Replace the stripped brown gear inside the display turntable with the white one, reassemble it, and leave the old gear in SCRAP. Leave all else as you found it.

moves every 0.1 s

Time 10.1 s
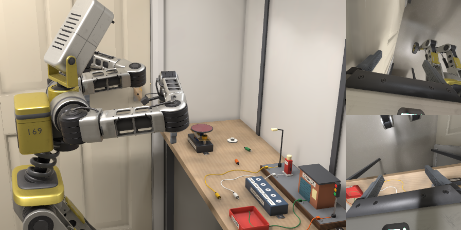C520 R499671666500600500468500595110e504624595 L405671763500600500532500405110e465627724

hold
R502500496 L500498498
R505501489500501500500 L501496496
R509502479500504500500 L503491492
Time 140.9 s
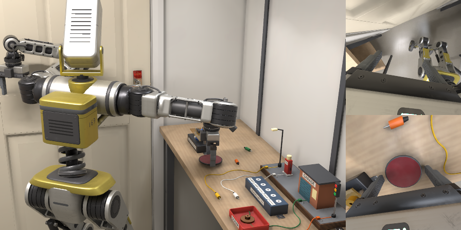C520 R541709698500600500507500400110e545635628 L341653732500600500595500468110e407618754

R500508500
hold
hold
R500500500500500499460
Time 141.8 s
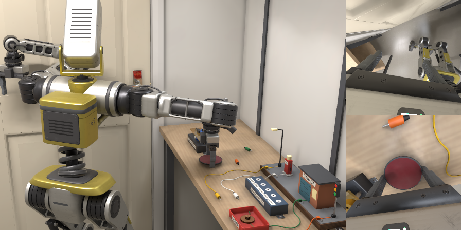C520 R541710698500600500507500400093e545635629 L341653732500600500595500468110e407618754

hold
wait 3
R500493500
R500484501
R499470503
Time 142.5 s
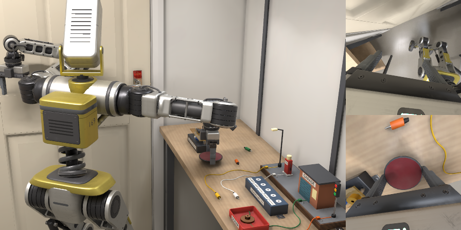C520 R541706698500600500507500400093e545634628 L341653732500600500595500468110e407618754

R498460506
R497457512
R496460519
R495467528
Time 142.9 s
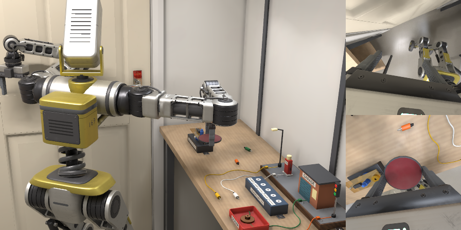C520 R540688704501600500507500400093e546634631 L341653732500600500595500468110e407618754

R493475536
R491485543
R490493547
R491499545e503493546 Le500500500
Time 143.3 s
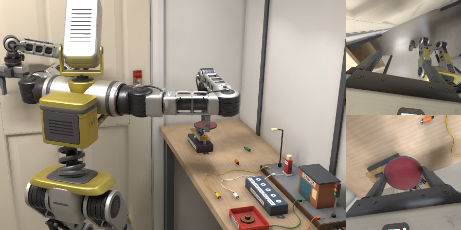C520 R536682723500600499507499400093e550632650 L341653732500600500595500468110e407618754

R492502539
R494507529
R496512518
R499512509
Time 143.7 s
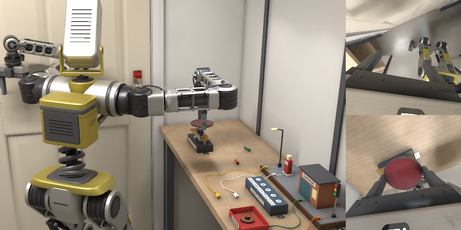C520 R534686734500600499507499400093e550631664 L341653732500600500595500468110e407618754

R500509502
R500505500
hold
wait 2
R500500499
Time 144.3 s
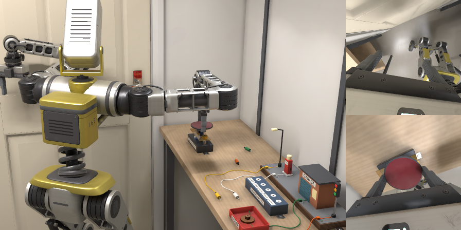C520 R534687735500600500507500400093e550631664 L341653732500600500595500468110e407618754

R501502499
R501503500
R500504500
R500506500
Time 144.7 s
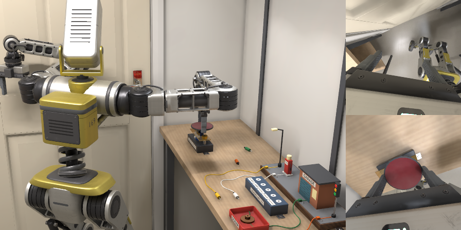C520 R534689734500600500507500400093e550632664 L341653732500600500595500468110e407618754

R500507500
R500505500
R500503500
hold
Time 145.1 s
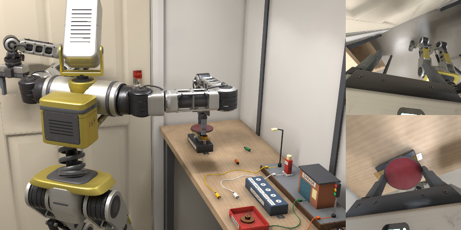C520 R534691734500600500507500400093e550632664 L341653732500600500595500468110e407618754

hold
R500501500500501500517
hold
hold
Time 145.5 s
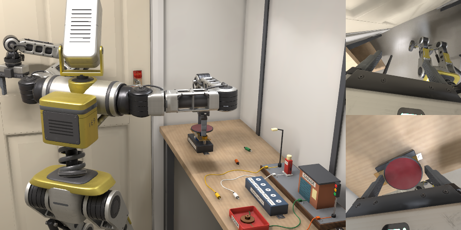C520 R534691734501600500507500400110e550632664 L341653732500600500595500468110e407618754

hold
R500496500
R500489500
R499479499
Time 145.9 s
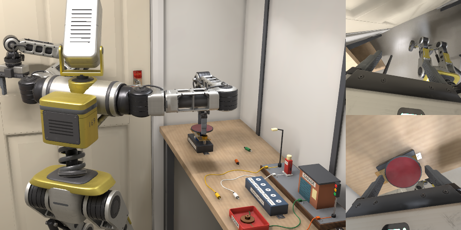C520 R534688734500600500507500400110e550632664 L341653732500600500595500468110e407618754

R499469499
R497461495
R492455490
R487458483
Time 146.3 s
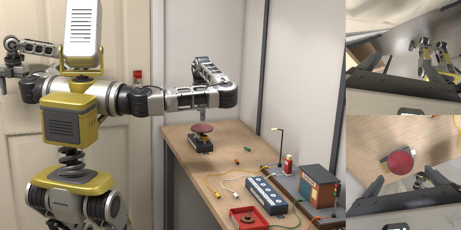C520 R531670731501600500507500400110e550628663 L341653732500600500595500468110e407618754

R483466477
R479476472
R476485468500500501500e500496480
R476494469
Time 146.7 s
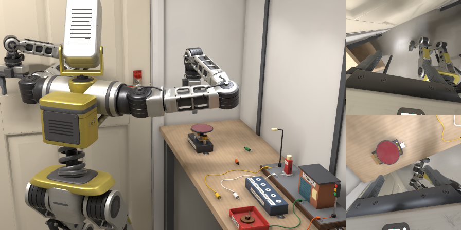C520 R522661719500600501507501400110e550626656 L341653732500600500595500468110e407618754

R480502473
R486506482
R492507491
R497506496
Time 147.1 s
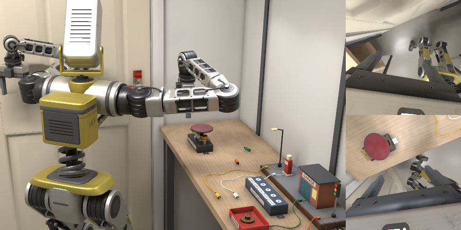C520 R517663712500600500507500400110e550627651 L341653732500600500595500468110e407618754

hold
R500501500
hold
hold
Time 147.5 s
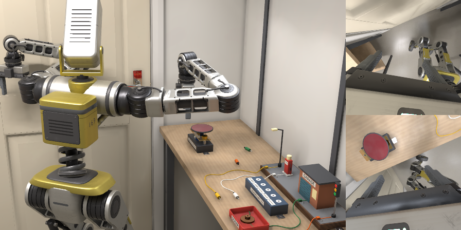C520 R517664712500600500507500400110e550628650 L341653732500600500595500468110e407618754

hold
hold
hold
hold
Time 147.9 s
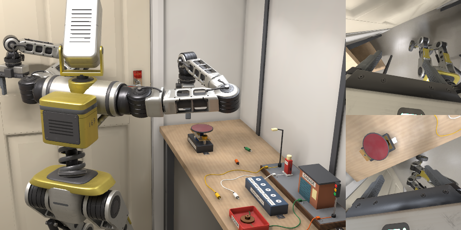C520 R517664712500600500507500400110e550628650 L341653732500600500595500468110e407618754

done
